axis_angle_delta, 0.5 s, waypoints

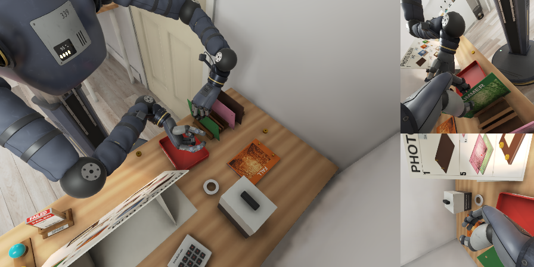R 510 15 166, 95 29 13, 29 -60 -74, 18, tips 16 30 125, 24 63 126, 6 63 125, -10 40 66, -22 39 59. L 459 153 120, 11 0 -99, 44 90 5, 14, tips 15 -32 124, 24 -62 125, 7 -62 125, -10 -40 66, -21 -39 60. Base. Camera 640 -339 743, -20 53 -82, 92 40 3

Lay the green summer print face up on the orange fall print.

right position: -2.3 0.2 1.4; rotation: -0.41 -0.89 0.21 12.8; gripper: 1.9; thumb: 0.0 0.0 0.0; middle: 0.0 0.1 0.0; ring: 0.0 0.0 0.0; little: 0.0 0.0 -0.1
left position: 0.0 0.0 0.0; gripper: 0.0; thumb: 0.0 -0.8 0.0; index: 0.0 0.9 0.0; middle: 0.0 1.1 0.0; ring: 0.0 0.0 0.0; little: 0.0 0.0 0.0
base: 0.0 0.0 0.0
